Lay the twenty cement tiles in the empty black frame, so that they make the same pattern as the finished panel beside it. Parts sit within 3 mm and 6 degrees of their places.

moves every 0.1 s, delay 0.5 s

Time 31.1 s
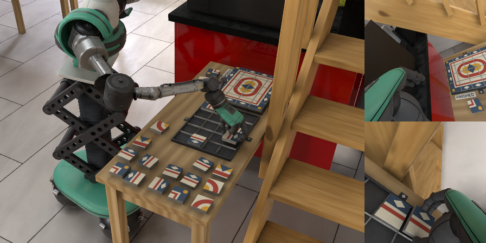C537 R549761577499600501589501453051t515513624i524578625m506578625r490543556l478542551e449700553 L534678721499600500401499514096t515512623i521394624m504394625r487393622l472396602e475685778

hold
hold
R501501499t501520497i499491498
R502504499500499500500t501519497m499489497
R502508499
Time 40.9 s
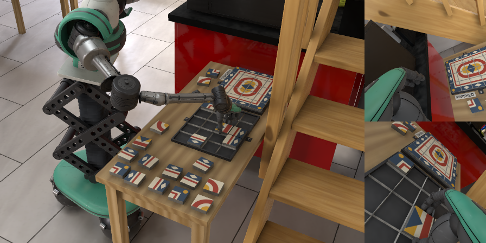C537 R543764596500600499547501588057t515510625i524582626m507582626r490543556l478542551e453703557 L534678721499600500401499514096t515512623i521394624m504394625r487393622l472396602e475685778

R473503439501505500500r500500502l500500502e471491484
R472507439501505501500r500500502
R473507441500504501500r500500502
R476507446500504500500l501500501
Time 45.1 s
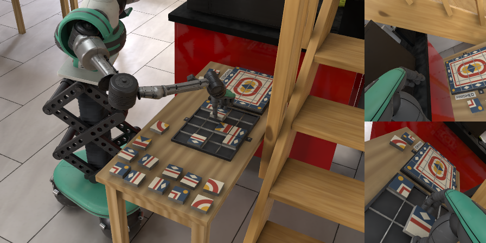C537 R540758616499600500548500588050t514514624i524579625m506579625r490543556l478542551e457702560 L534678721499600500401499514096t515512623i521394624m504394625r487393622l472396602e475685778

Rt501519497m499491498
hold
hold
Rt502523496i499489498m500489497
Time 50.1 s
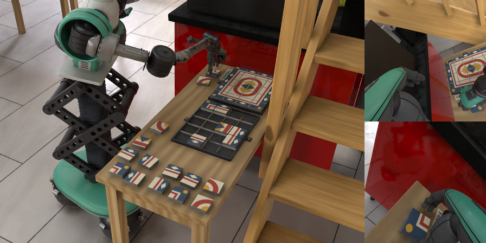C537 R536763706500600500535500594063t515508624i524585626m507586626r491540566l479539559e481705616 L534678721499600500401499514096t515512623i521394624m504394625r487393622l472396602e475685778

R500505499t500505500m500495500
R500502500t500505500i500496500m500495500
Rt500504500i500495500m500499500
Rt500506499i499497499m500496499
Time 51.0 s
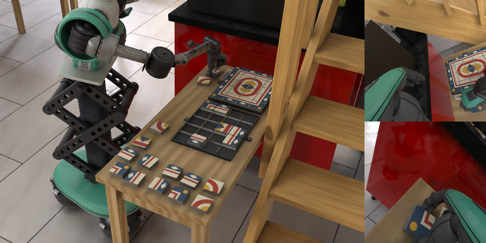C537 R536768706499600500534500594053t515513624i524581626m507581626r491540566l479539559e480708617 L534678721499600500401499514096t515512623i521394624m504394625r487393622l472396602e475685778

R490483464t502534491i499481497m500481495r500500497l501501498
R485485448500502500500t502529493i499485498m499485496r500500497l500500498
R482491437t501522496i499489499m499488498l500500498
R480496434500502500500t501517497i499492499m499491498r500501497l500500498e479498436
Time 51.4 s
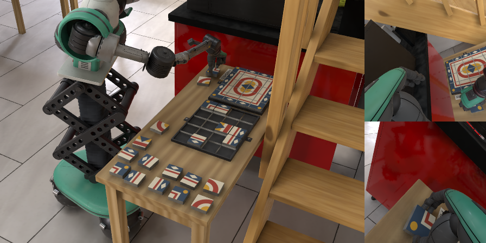C537 R536763705499600500534500594050t515515624i523580625m506580625r490540562l479539556e481705614 L534678721499600500401499514096t515512623i521394624m504394625r487393622l472396602e475685778

R480500434500502501500t501512499i499493500m500493499l500501498e474497440
R480500434499502501500t500510499i500494500m500494499e469496444
R480500434499502501500t501514498i500493499m500492498r499501499l500501499e464495448
R480500434t501522496i499490498m500489497r499502499l500501500e460494452
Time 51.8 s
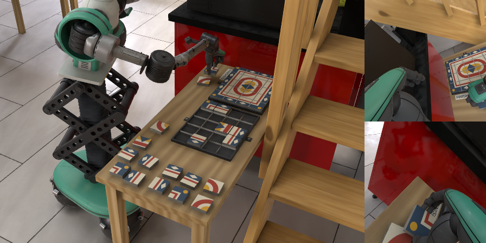C537 R532757690500600501536499593050t515514624i524580625m507579625r490540559l479540554e478704593 L534678721499600500401499514096t515512623i521394624m504394625r487393622l472396602e475685778

R481500434500502501500t502531493i499486498m499485496e457493457
R481500434500502501500t503533492i499484498m499484496l500501500e455491461
R481500434500502500500e453489465
R480500434500502500500t502531493i498485498e452488470
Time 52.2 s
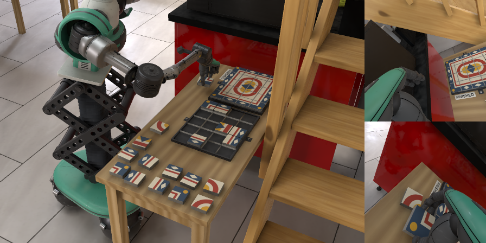C537 R524757663500600501539499592052t515513624i524580626m506580625r491541557l479541552e466702569 L534678721499600500401499514096t515512623i521394624m504394625r487393622l472396602e475685778

R480500434499502501500t502529494i498486498m500485497e452487475
R480500434499502501500t502526495i499487498m500487497e454485480
R480502434500502501500t502523496i499489499m500489498
R481504435t501520497i499491499m500490498
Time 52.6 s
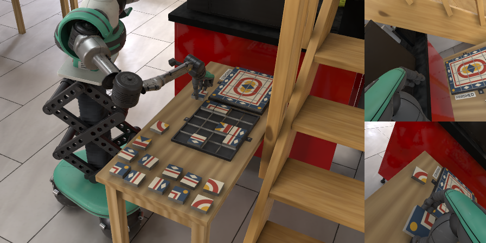C537 R517757636500600501541499591050t515514624i524579625m506579625r490543556l478542551e448699552 L534678721499600500401499514096t515512623i521394624m504394625r487393622l472396602e475685778

R483506442500501501500t501518497m500491498
R486506452499501500500t501517498i500492499
R490507467499501500500t501519497i500491499m499490498
R494506480500501500500t501523496i499489499m499488497
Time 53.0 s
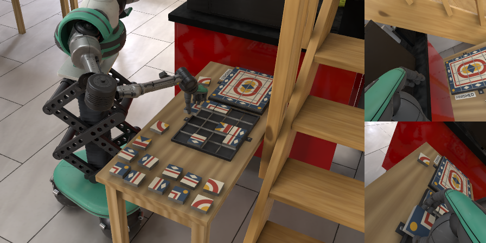C537 R509757610500600501544499590051t515514624i524579625m507579625r490543556l478542551e429693543 L534678721499600500401499514096t515512623i521394624m504394625r487393622l472396602e475685778

R497504491t502526495i499488498m499487497
Rt502527495
hold
hold
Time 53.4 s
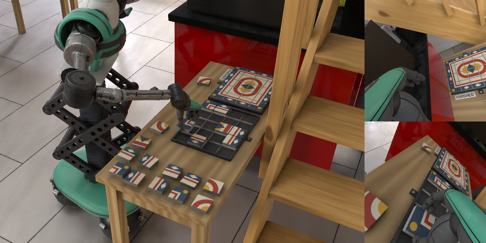C537 R503760587500600501546499589051t515513624i524579625m507579626r490543556l478542551e418689541 L534678721499600500401499514096t515512623i521394624m504394625r487393622l472396602e475685778

hold
Rt502525495
hold
hold
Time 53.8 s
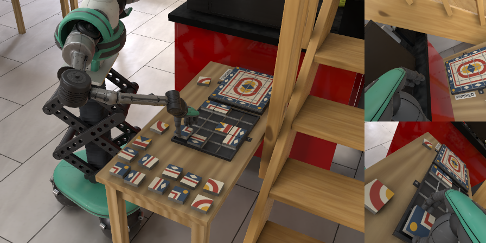C537 R502761584500600501546499589051t515514624i524579625m506579625r490543556l478542551e417689540 L534678721499600500401499514096t515512623i521394624m504394625r487393622l472396602e475685778

R500501500499500500500
R501504501498500500500
R500507501
R500509500
R500510500
R500509500
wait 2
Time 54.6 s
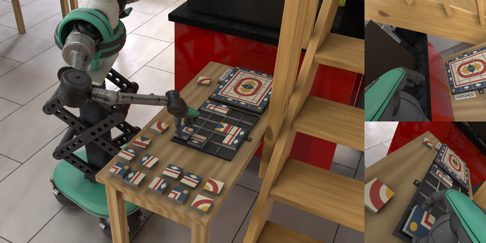C537 R503762584500600499546501589051t515514624i524579625m506579625r490543556l478542551e417689541 L534678721499600500401499514096t515512623i521394624m504394625r487393622l472396602e475685778

R500500500
hold
Rt501518497i499492499m500491498
R500500500t500506500i500497500m500497500
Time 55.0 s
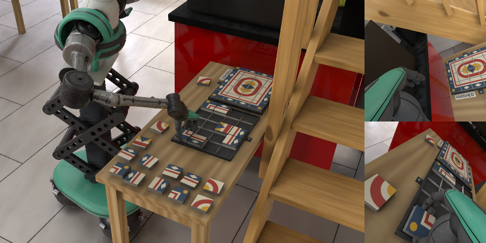C537 R503766584500600499546501589051t515514624i524579625m506579625r490543556l478542551e418690541 L534678721499600500401499514096t515512623i521394624m504394625r487393622l472396602e475685778

Rt500499500i500501500m500501500
Rt500499500i500501500m500501500
R500499500t500499500i500502500m500502500
R500491500t500499500i500503500m500502500
R499483499t500496500i500505500m500505500r500499501l500499501
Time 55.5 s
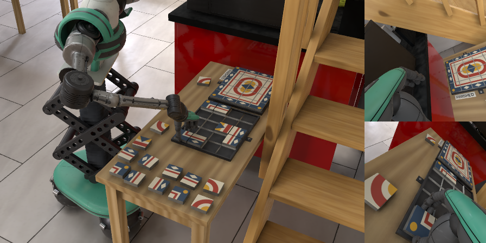C537 R503767584500600499546501589052t515512625i524580625m506579626r490543556l478542551e418690541 L534678721499600500401499514096t515512623i521394624m504394625r487393622l472396602e475685778

R494480494i500504500r500498504
R488482485t500498500i500502500l500499503
R477486470r500499507l501498506
R468491456501499500500
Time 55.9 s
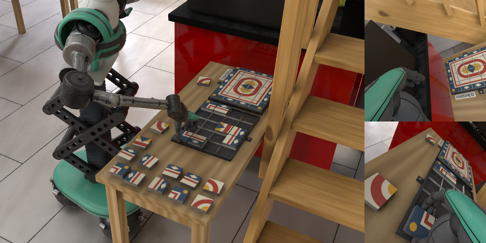C537 R503765584500600499546501589057t515510625i524582625m506582626r490543556l478542551e418690541 L534678721499600500401499514096t515512623i521394624m504394625r487393622l472396602e475685778

R461495448r500500504l500500503
R460499446r500500502l500500502
R459503446500499501500r500500502e472486505
R459506446e477493505
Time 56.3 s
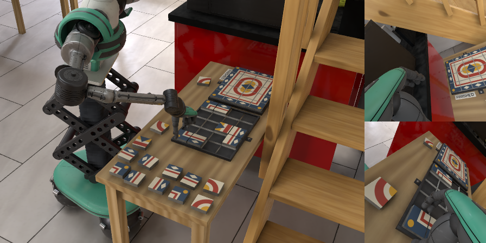C537 R496758575500600499546501589063t515508625i524585625m506586626r490540562l478540556e411685540 L534678721499600500401499514096t515512623i521394624m504394625r487393622l472396602e475685778

R460507445e484495504
R461507446501499500500l501500501
R464507452
R470507461
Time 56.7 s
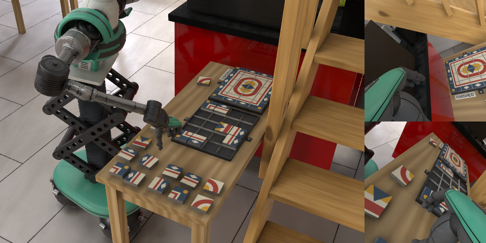C537 R480758553500600500545500589063t515508625i524585625m506586626r490540566l478539559e398677541 L534678721499600500401499514096t515512623i521394624m504394625r487393622l472396602e475685778

R479507473
R487507483
R495504492
hold
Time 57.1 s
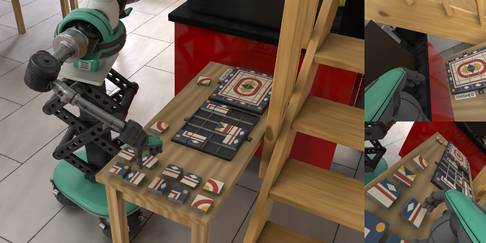C537 R466761532501600501544499590063t515508625i524585625m506586626r490540566l479539560e393676543 L534678721499600500401499514096t515512623i521394624m504394625r487393622l472396602e475685778

R500500500
hold
hold
R500503501499500501500
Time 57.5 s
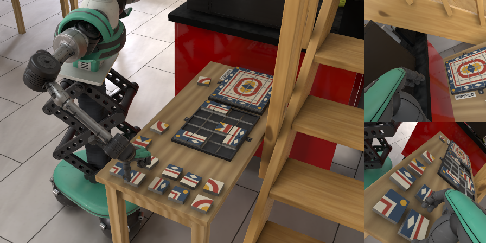C537 R461763526500600501544499590063t515508625i524585625m506586626r490540566l479539560e393676542 L534678721499600500401499514096t515512623i521394624m504394625r487393622l472396602e475685778

R500507501
R500510501
R500511500t500502500i500497500m500497500
R500509500t500505500i500495500m500495500
R500505500i500495500m500495500
Rt500504500i500495500m500495500
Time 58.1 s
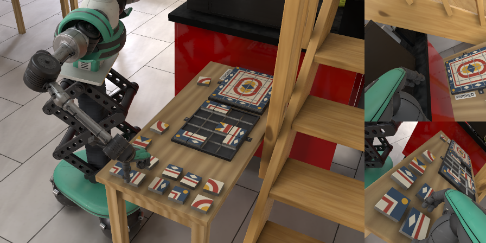C537 R461764526500600500544500590063t515508625i524585625m506586626r490540566l479539560e394676542 L534678721499600500401499514096t515512623i521394624m504394625r487393622l472396602e475685778

Rt500504500i500499500m500495500
Rt500508500i499496500m500496499r500500499l500500499
R499498500t501524496i499489499m500490497r500500497l500500498
R500491500t503538490i498482497m499483495l500500497
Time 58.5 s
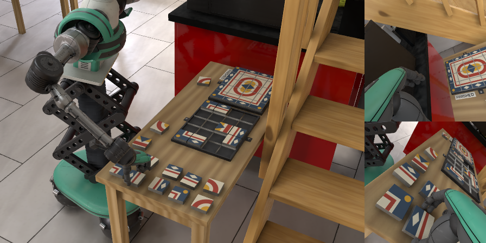C537 R461768526499600500544500590057t515511625i524582625m506582626r490540566l479539560e395677542 L534678721499600500401499514096t515512623i521394624m504394625r487393622l472396602e475685778

R501483501t504541488i498480496m499481494r500500497
R505480507i498478496m499479494r500500497l501501497
R510481516t503536490i499479496m500480494r500500497
R521483531t502531492i499483497m500483495r500500497l501501498
R531486545t501524495i499487498m500487497r500500497l500500498
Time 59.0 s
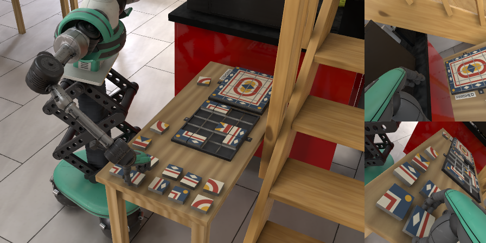C537 R461768526499600500544501590051t515514625i524579626m506579625r490540565l479539558e395677542 L534678721499600500401499514096t515512623i521394624m504394625r487393622l472396602e475685778

R538491554t501518497i499490499m500490498l500500498
R539496557t500513498i499492499m500492498r500501497l500500498
R539499557501501500500t500510499i500494499m500494499l500501498
R539500557t500511499
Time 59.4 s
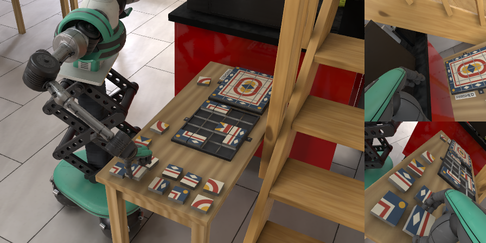C537 R464760530499600500544501590050t515514625i524579625m506579625r490540561l479540555e392675543 L534678721499600500401499514096t515512623i521394624m504394625r487393622l472396602e475685778

R539500557t501518498i499492499m499492498r500501499
R539499557t502527495i499488498m499488497r500502499
R539498557500501499500t503532493i498485498m499485496
R539499557
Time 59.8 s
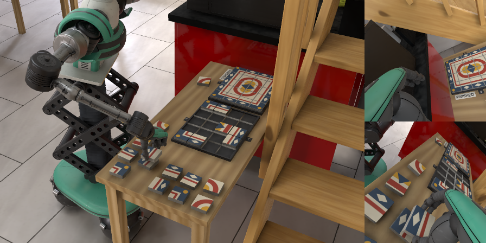C537 R478758552499600500544501590051t515513624i524579625m507579625r490541558l479541552e397677541 L534678721499600500401499514096t515512623i521394624m504394625r487393622l472396602e475685778

R538501557t502530493e545522504
R538503556501501499500t502528494i499485498m500486497e546520507
R534504549t502526495i499486498m500487497e544517510
R527506541t501524495i499487498
